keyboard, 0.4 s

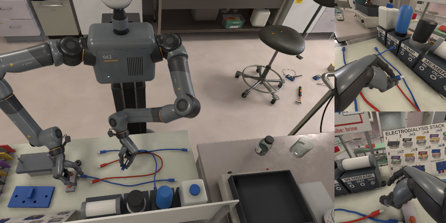R -358 985 379, 65 73 -19, -28 1 -96, 19, tips 26 20 124, 26 72 125, 6 40 65, -13 38 59. L -151 1005 464, -32 76 -57, -94 -20 26, 0, tips 27 -38 123, 25 -62 127, 6 -40 65, -13 -38 59. Base. Camera 1937, 5 78 62, 100 -6 0

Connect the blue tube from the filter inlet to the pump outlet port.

R> x1 L> d16 f10 s31 i1 q16 j2
